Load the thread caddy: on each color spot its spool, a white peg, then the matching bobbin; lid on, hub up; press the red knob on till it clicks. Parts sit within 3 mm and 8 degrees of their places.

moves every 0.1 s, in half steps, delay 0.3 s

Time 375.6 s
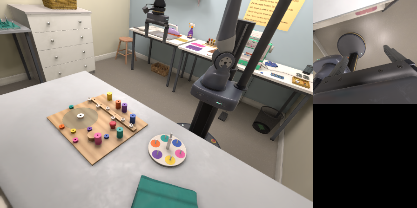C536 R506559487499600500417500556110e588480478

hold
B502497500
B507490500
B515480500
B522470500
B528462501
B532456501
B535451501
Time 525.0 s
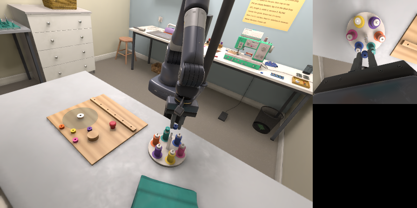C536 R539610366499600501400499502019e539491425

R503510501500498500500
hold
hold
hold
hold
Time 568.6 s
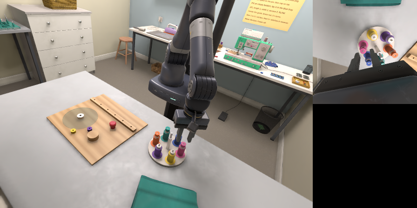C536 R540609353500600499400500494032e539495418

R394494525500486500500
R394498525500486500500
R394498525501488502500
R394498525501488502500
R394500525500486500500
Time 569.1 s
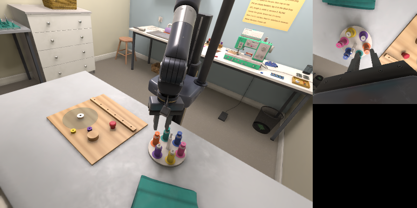C536 R511604360501600500402501482032e527492424

R396500524498486501500
R396502524498486501500
R394504525500486500500
R394510525501488502500
R396518524501488502500
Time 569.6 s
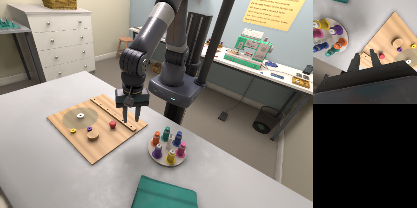C536 R485604365501600499404500471032e515494426

R400526523500488500500
R403536521498488501500
R418550518499490503500
R435560517501492502500
R457558512500494500500
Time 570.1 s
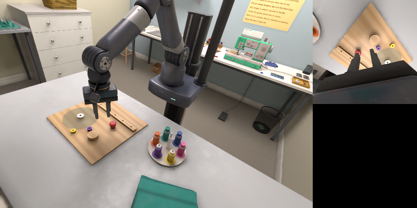C536 R457610371501600500409501460032e499502425

R477552506498496501500
R492538503
R497524502
R498512501
R501504502
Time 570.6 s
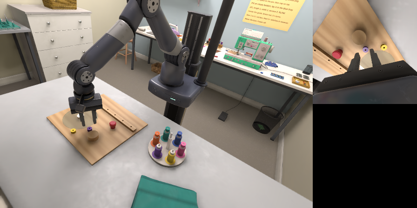C536 R446625374500600500411500455032e490511421

hold
hold
R501500502
hold
hold
hold
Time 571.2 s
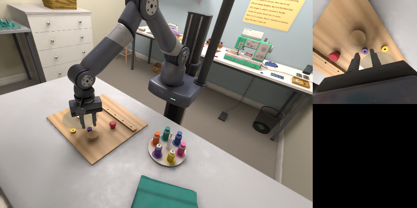C536 R446627374500600500411500455032e489512420

hold
hold
hold
R503498501
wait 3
R499506503
R498516501
R498522501
R500520500
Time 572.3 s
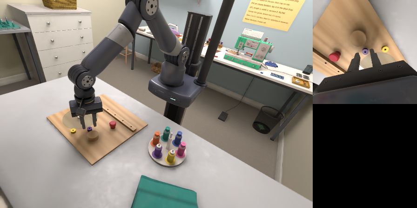C536 R447627373500600500411500455032e489513420

R501514502
R501508502500500500482
R501504502
hold
hold
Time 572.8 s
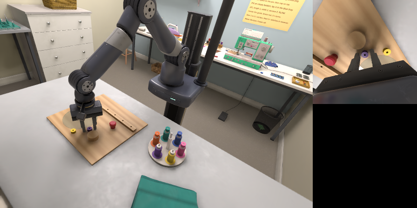C536 R446633373500600500411500455027e488516419

R501490502
R501478502500500500494
R504458499
R512442499500502500500
R527430494500508500500
